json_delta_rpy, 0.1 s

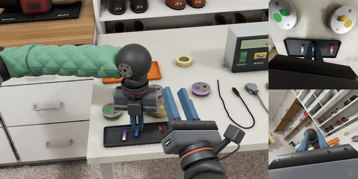R 588 491 221, -27 89 37, 82 41 -39, 30. L 496 607 22, 0 0 -100, 100 -7 0, 7. Camera 552 14 585, -8 80 -59, 100 6 -5

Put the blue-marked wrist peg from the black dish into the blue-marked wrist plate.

{"left": {"position": {"x": -0.4, "y": -0.2, "z": 12.2}, "rotation": {"roll": -2.2, "pitch": 0.4, "yaw": 1.5}, "grip": 0.00}}
